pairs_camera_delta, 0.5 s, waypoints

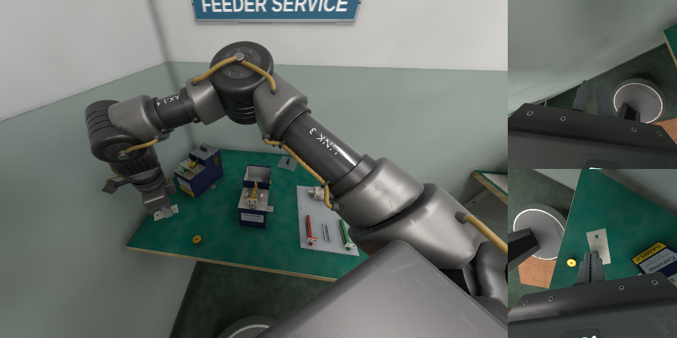R -253 127 498, -1 75 67, -47 -59 66, 1. L -335 133 157, -47 79 39, 65 1 76, 16. Base. Head -26 42. Camera 525, 0 -75 -66

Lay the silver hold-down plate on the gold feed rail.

R: position x=+47 y=-30 z=-12 rotation rx=-0.2 ry=+34.9 rz=+31.3 grip=-1 | L: position x=+0 y=+0 z=-1 | base forward=+0 left=+0 turn_left=+0.0 | head pan=+0.2 tilt=+0.0
